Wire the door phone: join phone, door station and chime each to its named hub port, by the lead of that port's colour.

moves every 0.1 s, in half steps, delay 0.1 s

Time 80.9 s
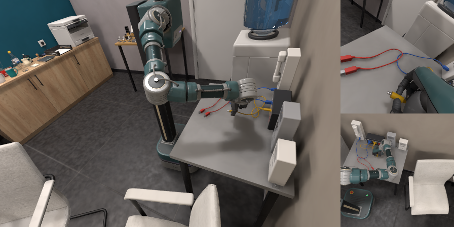C540 R551642403485599500542506591000t518536605i519556607m507545562r490543556l478542551e473579384

R488480482496562502500
R488482479496562502500
R487486476496562502500
R488488472498562503500
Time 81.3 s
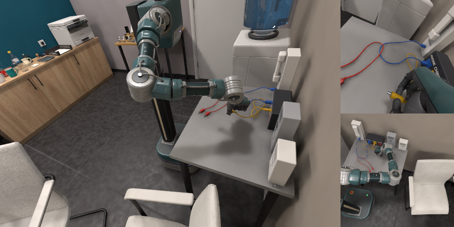C540 R548638399485599504577509563000t518536605i519556607m507545562r490543556l478542551e461572381

R488490468498562503500
R488492465498562503500
R489496463498562503500
R489498460498562503500
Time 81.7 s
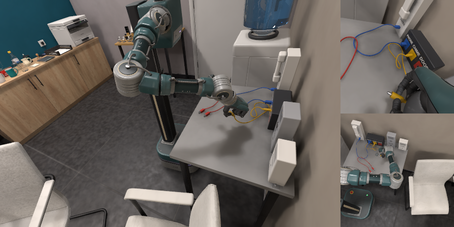C540 R546637391486599509597511523000t518536605i519556607m507545562r490543556l478542551e452563380

R490500459499562504500
R490500454500562503500
R492502453500562503500
R493504451499562504500
